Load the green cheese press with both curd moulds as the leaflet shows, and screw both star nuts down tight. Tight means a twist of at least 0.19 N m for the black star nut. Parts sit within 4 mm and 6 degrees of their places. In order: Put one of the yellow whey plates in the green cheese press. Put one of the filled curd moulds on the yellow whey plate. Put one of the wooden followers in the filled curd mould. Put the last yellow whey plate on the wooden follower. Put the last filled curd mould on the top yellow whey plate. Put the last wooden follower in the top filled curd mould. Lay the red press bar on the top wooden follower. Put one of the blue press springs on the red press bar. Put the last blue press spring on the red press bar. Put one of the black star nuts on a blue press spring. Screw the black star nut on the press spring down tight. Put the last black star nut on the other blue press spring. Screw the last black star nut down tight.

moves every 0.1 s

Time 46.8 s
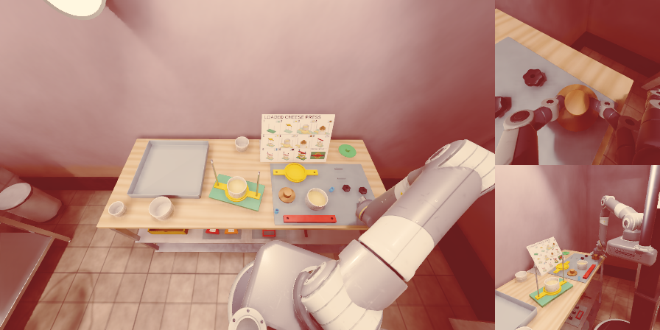C556 R667733341559572536553500415038t500467676i530620661m500528678r470620662e619584306 E519555

Rt500514496i500492506m500479493
Rt500514496i500492506r500492506
R499498500i500493505r500493505
R495491501500501500500i500493504
R488483502500502500500i500497502r500498501
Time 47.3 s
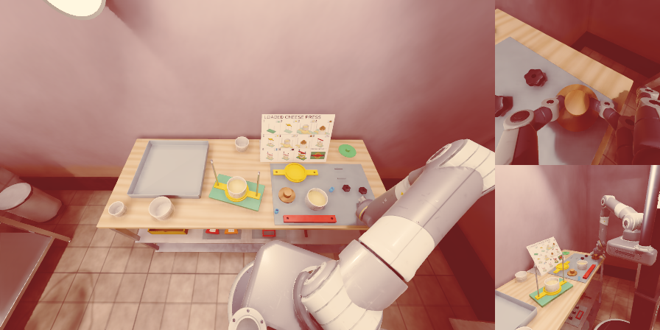C556 R666732341558572537553500416037t500468676i530609669m500528678r470609670e619583306 E519555

R474476505500504500500i500498501
R463471507500505500500i500496502r500499500e467472516
R455472507500506500500i500497502r500496502e461472518
R452474506499506500500i500496502r500495503e461475515
R451476504499505499500i500497502r500494503e460476513
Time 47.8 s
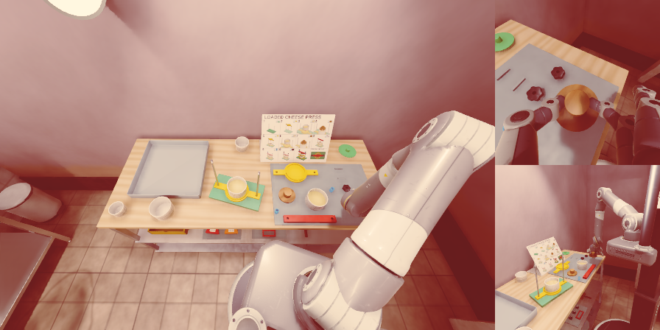C556 R646717344561573531546500411037t500468676i530604673m500528678r470604672e602568312 E519555

R450477502500505499500i500498501
R449479502500505500500i500498501r500496502
R449480501500504500500i500499500r500496502
R448481500499503500500
R447482499499503500500i500499500r500497501
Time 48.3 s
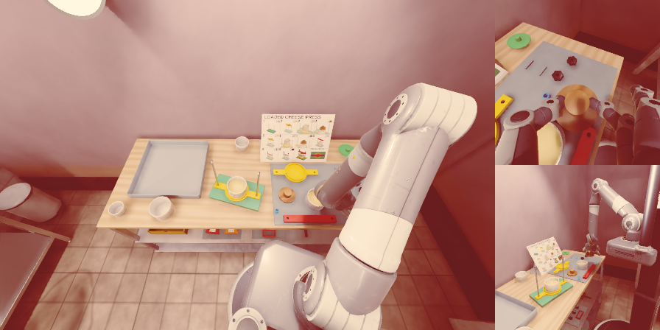C556 R618705344563573527539500408037t500468676i530600674m500528678r470598675e580557316 E519555

R447483498500503500500i500497501
R447484498i500496502r500498501e464487500
R448485497e466489499
R448487496499501499500i500497501e465490498
R446488496e465492496
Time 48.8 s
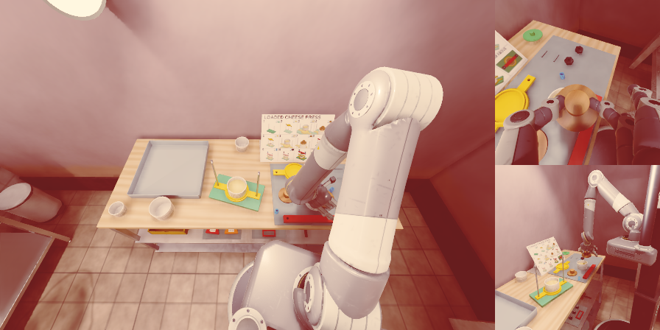C556 R589697342564572525536500407037t500468676i530596676m500528678r470595676e560550315 E519555

R446489496500500500500e467493495
R446489495500499500500e468493496
R446491495500498500500
R446492496500498500500
R445494496499497500500
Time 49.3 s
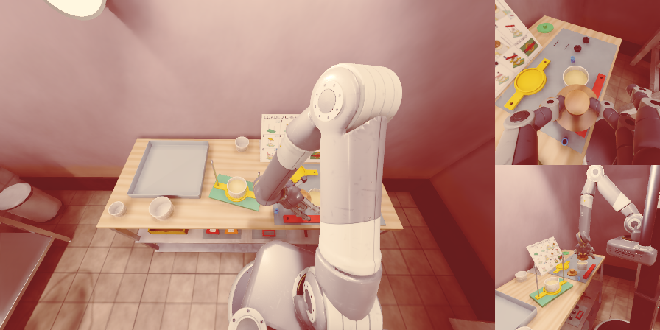C556 R560691340564572527538500408037t500468676i530595676m500528678r470595677e542546313 E519555

R446495497499496500500e473502497
R446496498500495500500e475504499
R446498499500494500500e474506500
R446500500500494500500e473508501
R446503503500493501500e473511502
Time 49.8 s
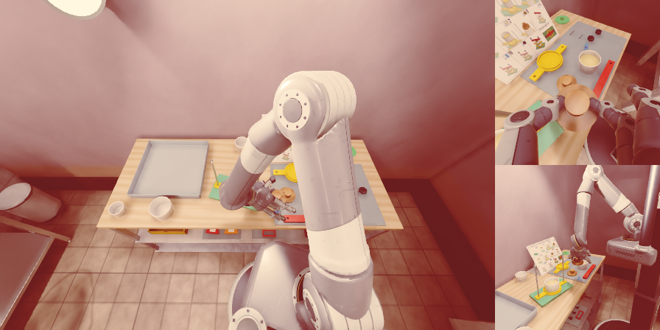C556 R530689339561572532547499412037t500468676i530595676m500528678r470595677e527549312 E519555

R446505507500492501500e474514504
R449508512500491500500e475517507
R451511517500490500500e477520508
R455514524500489501500e481522510
R459516530500489501500e485524512
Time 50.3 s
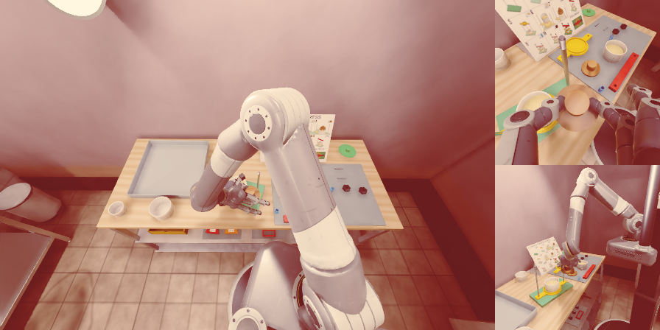C556 R502694347555572542562499421037t500468676i530595676m500528678r470595677e514559316 E519555

R466517536501490501500e489526515
R472519540501491501500e493527516
R480519539500493501500e497526515
R488519534500495501500e500523514
R495517522501496501500e500518510
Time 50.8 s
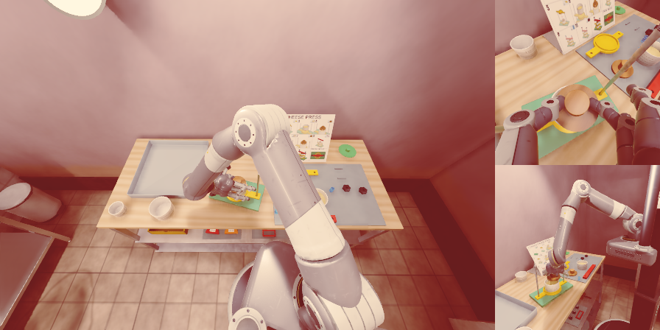C556 R487705366549573549572499430037t500468676i530595676m500528678r470595677e510574324 E519555

R499514510
R500508503
hold
hold
hold
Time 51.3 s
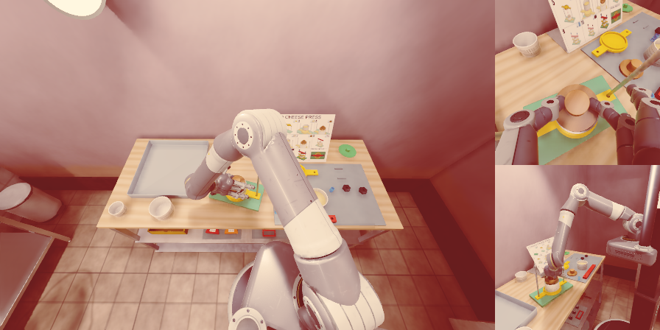C556 R487709369547572550573500432037t500468676i530595676m500528678r470595677e509577325 E519555

hold
hold
R501501500
R501503499
R500504499
R500504499
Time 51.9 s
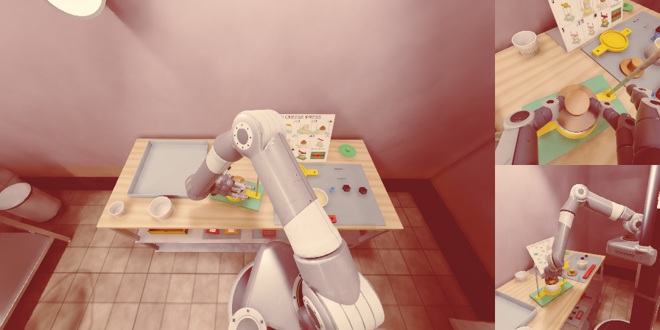C556 R487710369547572550573500432037t500468676i530595676m500528678r470595677e509578326 E519555

R500504500
R500505500
R500505500
R500505500
R500505499
